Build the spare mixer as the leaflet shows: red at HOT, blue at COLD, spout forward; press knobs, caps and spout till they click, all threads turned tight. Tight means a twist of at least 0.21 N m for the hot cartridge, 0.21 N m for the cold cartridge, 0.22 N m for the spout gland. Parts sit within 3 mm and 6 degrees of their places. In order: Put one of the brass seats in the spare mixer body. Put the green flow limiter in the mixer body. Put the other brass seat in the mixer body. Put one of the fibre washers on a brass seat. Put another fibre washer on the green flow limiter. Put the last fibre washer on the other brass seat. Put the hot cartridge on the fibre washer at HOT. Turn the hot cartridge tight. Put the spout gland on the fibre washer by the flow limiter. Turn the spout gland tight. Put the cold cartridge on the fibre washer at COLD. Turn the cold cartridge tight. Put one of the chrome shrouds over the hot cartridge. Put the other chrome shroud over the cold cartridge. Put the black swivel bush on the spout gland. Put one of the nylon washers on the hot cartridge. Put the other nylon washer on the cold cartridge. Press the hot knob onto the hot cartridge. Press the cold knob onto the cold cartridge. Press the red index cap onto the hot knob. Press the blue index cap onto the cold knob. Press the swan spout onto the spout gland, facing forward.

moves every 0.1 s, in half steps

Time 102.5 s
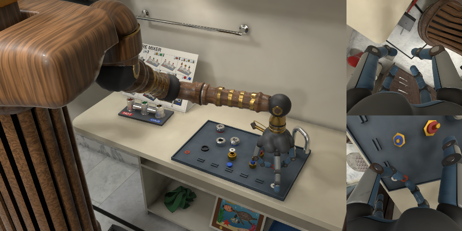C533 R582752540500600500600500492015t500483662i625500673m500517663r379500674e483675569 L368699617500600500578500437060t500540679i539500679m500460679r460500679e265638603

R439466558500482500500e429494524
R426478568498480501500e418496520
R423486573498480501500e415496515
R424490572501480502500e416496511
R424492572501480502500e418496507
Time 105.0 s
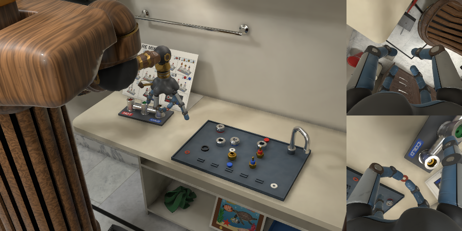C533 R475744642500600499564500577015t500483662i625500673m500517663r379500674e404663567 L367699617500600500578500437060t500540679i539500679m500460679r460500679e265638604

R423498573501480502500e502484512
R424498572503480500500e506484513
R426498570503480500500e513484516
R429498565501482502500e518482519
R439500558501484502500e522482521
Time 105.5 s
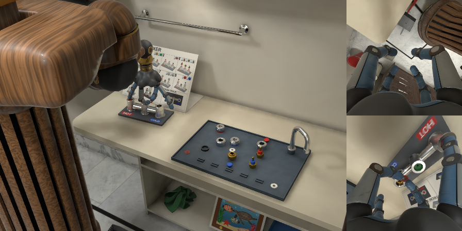C533 R455744662501600499549501587015t500483662i625500673m500517663r379500674e406658570 L367699617500600500578500437060t500540679i539500679m500460679r460500679e265638604

R451502545504486502500e519486518
R467502532504490502500
R481504518503494500500
R492506506501496502500
R497504500
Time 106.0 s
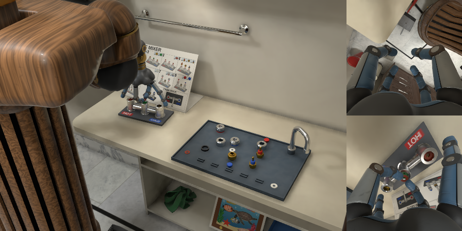C533 R448746669500600499542500591015t500483662i625500673m500517663r379500674e410656573 L367699617500600500578500437060t500540679i539500679m500460679r460500679e265638604

R500502497
hold
hold
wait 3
R505496496
hold
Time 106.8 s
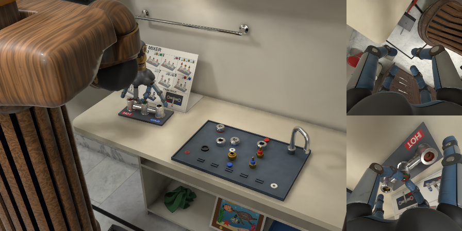C533 R448746669500600500543500591015t500483662i625500673m500517663r379500674e410656573 L367699617500600500578500437060t500540679i539500679m500460679r460500679e265638604

hold
hold
R500506497
R500512497
R502512496
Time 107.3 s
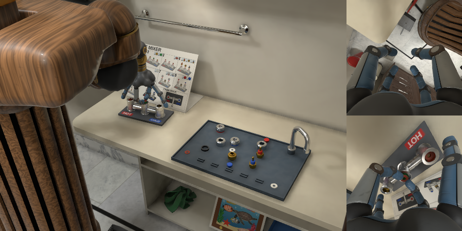C533 R448748669500600500543500590015t500483662i625500673m500517663r379500674e410657573 L367699617500600500578500437060t500540679i539500679m500460679r460500679e265638604

R502508496
R500504497
hold
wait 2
Rt500501499m499498498
Rt500499500m500499500
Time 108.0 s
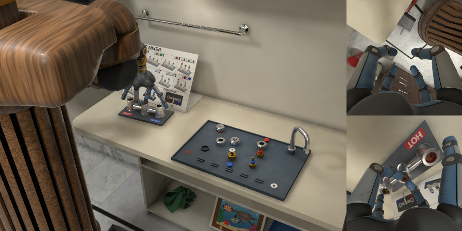C533 R448749669500600500543500591015t500483662i625500673m500517663r379500674e411658573 L367699617500600500578500437060t500540679i539500679m500460679r460500679e265638604

Rm500501500
Rt500498500m500502500
Rt500497500m500503500
Rt500492500i510500493m500508500r488500493
Ri513500491r484500490
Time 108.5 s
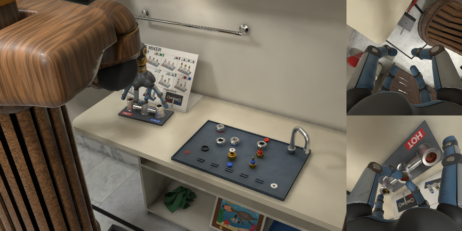C533 R448749669500600500543500591023t500478662i627500672m500520662r376500673e411658573 L367699617500600500578500437060t500540679i539500679m500460679r460500679e265638604

Ri513500490m500506500r484500489
Ri512500491r487500490
Ri508500493r490500493
Ri505500496
Ri502500498
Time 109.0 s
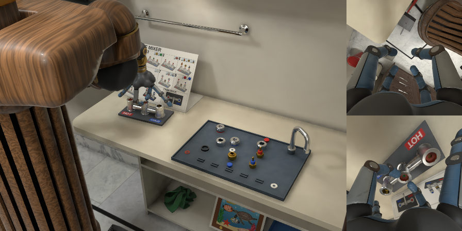C533 R448749669500600500543500591033t500474662i643500661m500526662r355500659e411658573 L367699617500600500578500437060t500540679i539500679m500460679r460500679e265638604

Ri504500496r499500499
Ri503500497
Ri503500497
R502490496i504500496
R502472496
R507464484500498500500
R521470462500496500500
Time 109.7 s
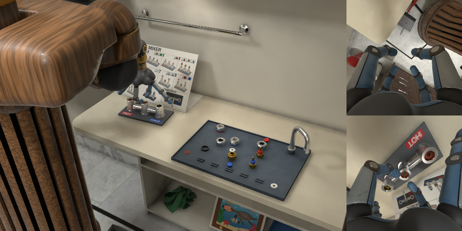C533 R449745667500600500542500591033t500474662i643500660m500526663r354500658e408657572 L367699617500600500578500437060t500540679i539500679m500460679r460500679e265638604

R538484439500494500500e470512478
R547496421500494500500e469520471
R553504413499494498500e475528469
R555508409499494498500
R553510410497496500500
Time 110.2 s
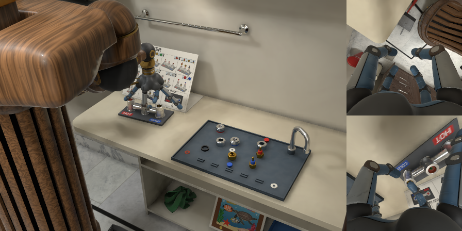C533 R461743647500600501536499593033t500474662i643500660m500526663r354500658e399663563 L367699617500600500578500437060t500540679i539500679m500460679r460500679e265638604

R555512412497496500500
R553512410497494500500e497532474
R553512410497494500500e498528476
R555512409497494500500e502530477
R555512412e506532479
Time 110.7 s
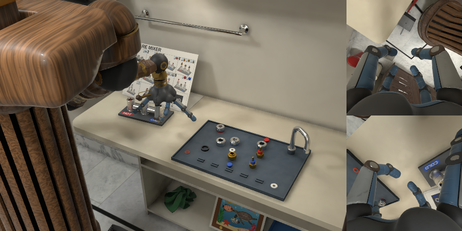C533 R476747623500600501531499595033t500474662i643500660m500526663r354500658e397673555 L367699617500600500578500437060t500540679i539500679m500460679r460500679e265638604

R553512410498496501500e509532480
R553512410500494500500e512532480
R555514412499494498500
R553512413497494500500
R550512416
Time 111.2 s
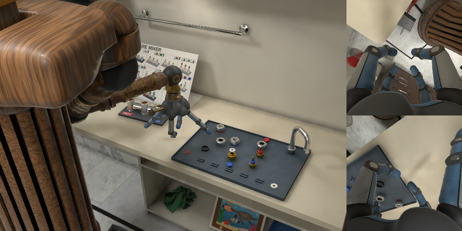C533 R490750600500600501526499597033t500474662i643500660m500526663r354500658e400682548 L367699617500600500578500437060t500540679i539500679m500460679r460500679e265638604

R547514421498496501500
R538512436500496500500e517522489
R529512450500496500500e513514494
R519512469
R512510483
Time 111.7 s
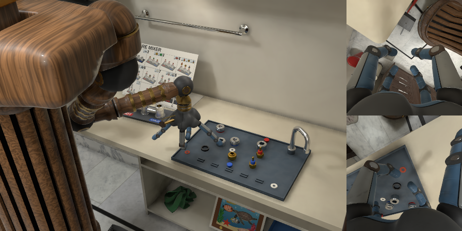C533 R499754584500600501523499597033t500474662i643500660m500526663r354500658e404688544 L367699617500600500578500437060t500540679i539500679m500460679r460500679e265638603

R504508492
hold
R500502497
hold
hold
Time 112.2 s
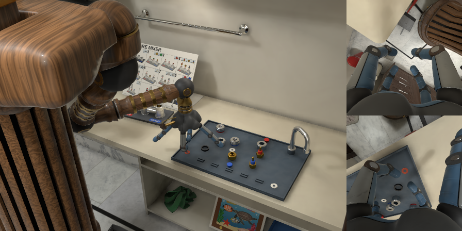C533 R500755584500600500523500597033t500474662i643500660m500526663r354500658e404689544 L367699617500600500578500437060t500540679i539500679m500460679r460500679e265638603

hold
hold
hold
R500500500
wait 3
R499508498
R499520498
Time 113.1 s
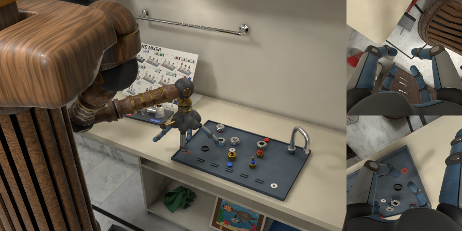C533 R500756584500600500523500597033t500474662i643500660m500526663r354500658e404689544 L367699617500600500578500437060t500540679i539500679m500460679r460500679e265638603

R500528500
R500530500
R500530497
R500526497
R500518497
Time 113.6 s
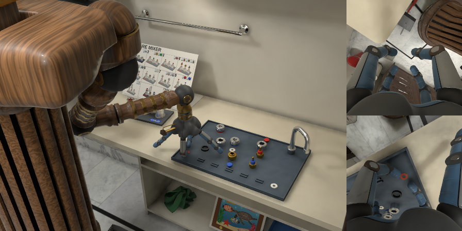C533 R499764584500600500523500597033t500474662i643500660m500526663r354500658e405691542 L367699617500600500578500437060t500540679i539500679m500460679r460500679e265638603

R500510497
hold
R502502499
hold
hold
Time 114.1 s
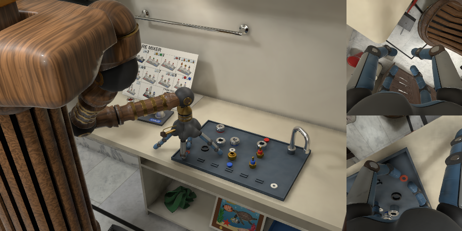C533 R500766584500600500523500597033t500474662i643500660m500526662r354500658e405691541 L367699617500600500578500437060t500540679i539500679m500460679r460500679e265638603

hold
R500500497t500505500i503500497m500495500
Rt500511500m500489500
Rt500511500m500488500
R502502499t500501500m500498499
Rt500502498i501500499m500495497r504500504
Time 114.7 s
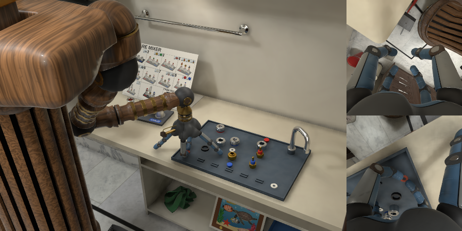C533 R499766584500600500523500597015t500483662i642500661m500518662r354500658e405691541 L367699617500600500578500437060t500540679i539500679m500460679r460500679e265638603

Rt500503498i497500503r508500506
Ri494500505m500495498r508500506
Ri494500504r508500506
Ri494500504r508500506
Ri496500503m500495497
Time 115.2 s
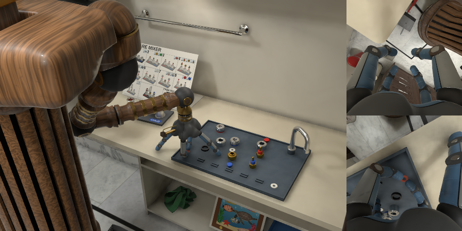C533 R500766584500600500523500597015t500483662i634500667m500517663r363500664e405692541 L367699617500600500578500437060t500540679i539500679m500460679r460500679e265638604

R500500497i493500505r508500506
R499494498
R498488501i498500501r508500505
R496484508i500499500r508499505
R493484516i499500500r507500504
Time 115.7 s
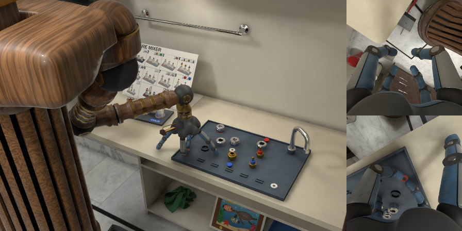C533 R499763586500600500523500597014t500483663i629500671m500517662r372500671e404691542 L367699617500600500578500437060t500540679i539500679m500460679r460500679e265638604

R485482533i498500501r507500504
R478480546
R472478561i497500502r505500502e493472529
R466476576e494466533
R462474587e495464535
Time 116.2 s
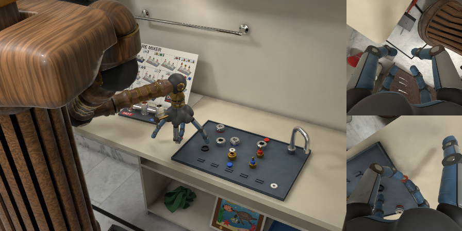C533 R491758603500600500523500597014t500483663i625500673m500517663r380500674e403685548 L367699617500600500578500437060t500540679i539500679m500460679r460500679e265638603

R459472592500502500500
R458472594
R459474595
R459474595
R458474594e509458539
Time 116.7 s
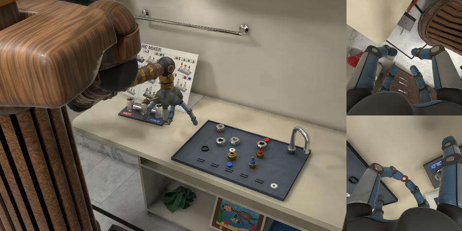C533 R480751629500600499524501597014t500483663i624500674m500517663r380500674e404675558 L367699617500600500578500437060t500540679i539500679m500460679r460500679e265638604

R456474595e511454542
R459474595503502500500e518458542
R462478587e523464538
R466482576e524468532
R473486558e521474526
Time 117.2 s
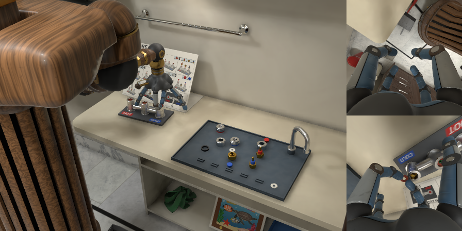C533 R469745653500600499525501597014t500483663i624500674m500517663r380500674e408664568 L367699617500600500578500437060t500540679i539500679m500460679r460500679e265638604

R480492542
R489502524
R496508508
R500506500
hold
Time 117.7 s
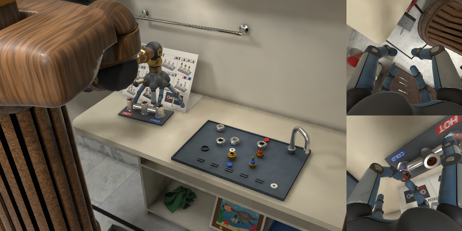C533 R467746659500600500525500597014t500483663i624500674m500517663r380500674e411662571 L367699617500600500578500437060t500540679i539500679m500460679r460500679e265638604

R500500497
hold
R500498497
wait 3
R500506497
R502512499
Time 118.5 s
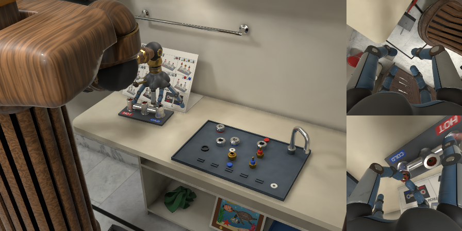C533 R467747659500600500525500597014t500483663i624500674m500517663r380500674e411662571 L367699617500600500578500437060t500540679i539500679m500460679r460500679e265638604

R503512497
R500506497
R500504497
hold
hold
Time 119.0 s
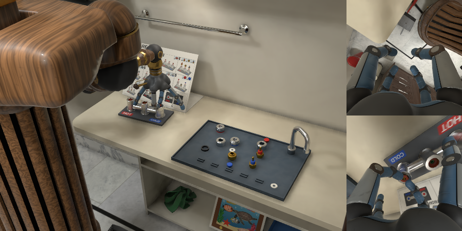C533 R467749659500600500525500597015t500483663i624500674m500517663r380500674e412663571 L367699617500600500578500437060t500540679i539500679m500460679r460500679e265638604

hold
Rt500502499m500498499
Rt500500501m500499500
Rt500499500m500501500
Rt500498500m500502500
Rt500497500m500503500
Rt500493500i509500494m500507500r489500494
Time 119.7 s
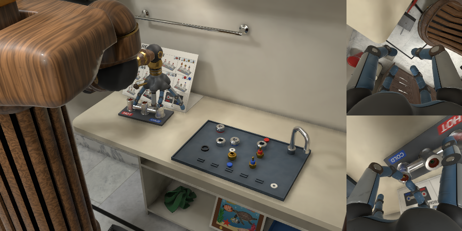C533 R467749659500600500525500597019t500481663i625500673m500520663r379500674e412663571 L367699617500600500578500437060t500540679i539500679m500460679r460500679e265638604

Rt500493500i513500491m500507500r482500490
Ri514500490r482500488
Ri513500490r487500490
Rt500499500i509500493r495500496
Ri506500495r491500492
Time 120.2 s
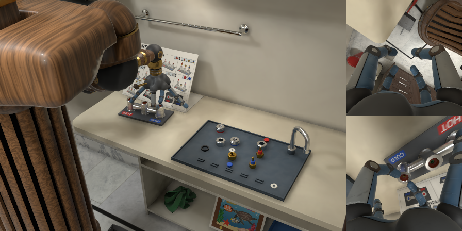C533 R467749659500600500525500597032t500474663i644500660m500526663r360500663e412663571 L367699617500600500578500437060t500540679i539500679m500460679r460500679e265638604

hold
Rr495500496
Ri501500499r496500496
Rr498500498
R500488497
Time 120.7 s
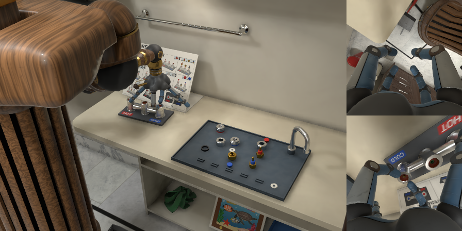C533 R467749659500600500525500597032t500474663i646500658m500526663r354500658e412663571 L367699617500600500578500437060t500540679i539500679m500460679r460500679e265638604

R500468497
R500460497
R500468497
R500482497
R503490497
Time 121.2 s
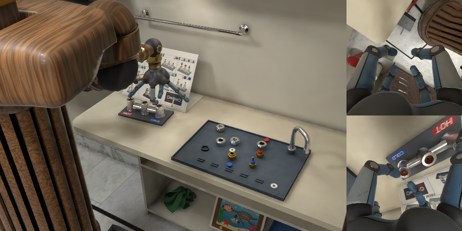C533 R467742659500600500525500597032t500474663i646500658m500526663r354500658e410661571 L367699617500600500578500437060t500540679i539500679m500460679r460500679e265638604

hold
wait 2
Rt500499500m500501500
Rt500490507i495500504m500511507r505500504
Rt500467517i484500512m500536518r516500512
Rt500441518i472500518m500560518r528500518
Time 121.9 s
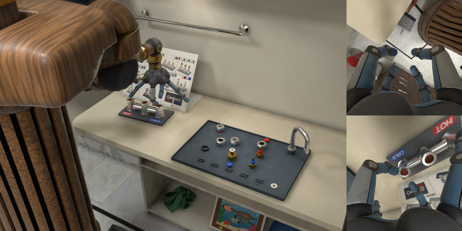C533 R467742659500600500525500597059t500461672i640500662m500539672r360500662e410661571 L367699617500600500578500437060t500540679i539500679m500460679r460500679e265638604

Rt500433507i471500516m500563508r530500516
Rt500456499i479500510m500549498r521500510
Rt500476496m500527496
hold
hold
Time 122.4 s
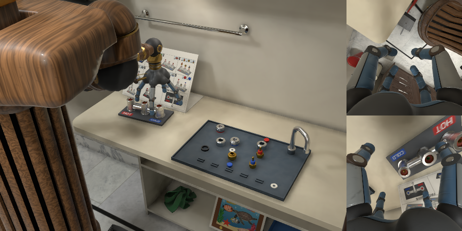C533 R467742659500600500525500597195t500391679i610500679m500609679r390500679e410661571 L367699617500600500578500437060t500540679i539500679m500460679r460500679e265638604

R516498485500498500500t500506499i497500500m500498499r503500500e503498503
R533498471500494500500t500513500i491500500m500492500r509500500e503504500
R551498458500492500500i488500500m500489500r512500500e509514495
R565500447500490500500t500508500i489500500m500489500r512500500e513520494
R576500435500486500500t500505500i489500500m500489500r511500500e516522495
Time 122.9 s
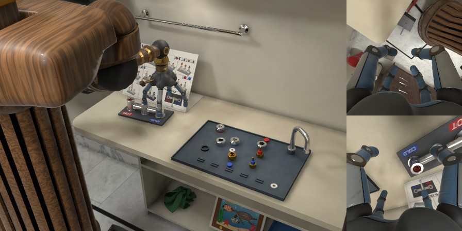C533 R477742650500600500519500598174t500404679i597500679m500598679r403500679e411664570 L367699617500600500578500437060t500540679i539500679m500460679r460500679e265638604

R583500430500486500500t500504500i489500500m500489500r511500500e522524495
R587500427499486498500t500504500i489500500m500489500r512500500e527526496
R587500429499486498500t500506500i489500500m500489500r512500500e533526499
R587500429500484500500t500507500i489500500m500489500r512500500e537526501
R587500429500484500500t500508500i488500500m500489500r512500500e541526500
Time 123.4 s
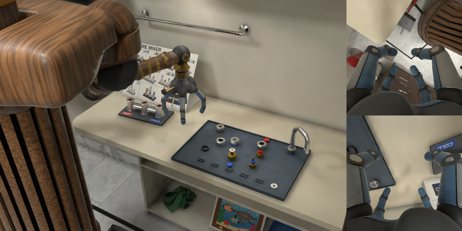C533 R501742632500600501504499600148t500413679i581500679m500581679r421500679e417671568 L367699617500600500578500437060t500540679i539500679m500460679r460500679e265638603

R587500427497486500500t500509500i488500500m500489500r512500500e544526500
R587500427499486498500t500509500i488500500m500489500r512500500e548524502
R586500428500486500500t500509500i488500500m500488500r512500500e551522502
R586500428500486500500t500509500i488500500m500488500r512500500e555520501
R589500428500486500500t500509500i488500500m500488500r512500500e560522501
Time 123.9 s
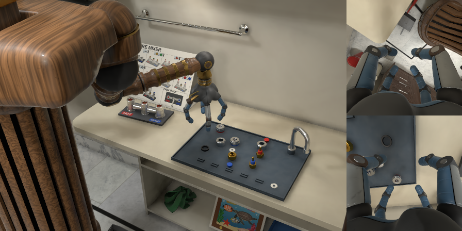C533 R524742612500600501490499599116t500427679i562500679m500563679r439500679e430678568 L367699617500600500578500437060t500540679i539500679m500460679r460500679e265638603

R589500428499486498500t500511500i488500500m500488500r512500500e561520499
R587500429499486498500t500512500i488500500m500487500r512500500e566520498
R586500428500486500500t500512500i487500500m500487500r512500500e567518497
R587502427500486500500t500513500i487500500m500487500r513500500e570516495
R586502428500484500500t500513500i487500500m500487500r513500500e572514493
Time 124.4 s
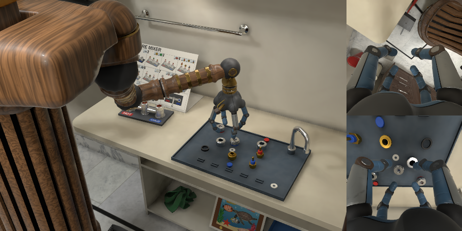C533 R548742593500600500476500597079t500446679i543500679m500544679r457500679e448683567 L367699617500600500578500437060t500540679i539500679m500460679r460500679e265638603

R586502428500484500500t500513500i494500500m500494500r506500500e573512492
R586502428502486499500t500513499i494500499m500493499r505500499e573510492
R580502433500488497500t500506499i498500499m500497499e569508490
R570504440500488497500t500504498i489500497m500489497r510500497e562506488
R555504453502490499500t500502500i499500500m500499500r501500500
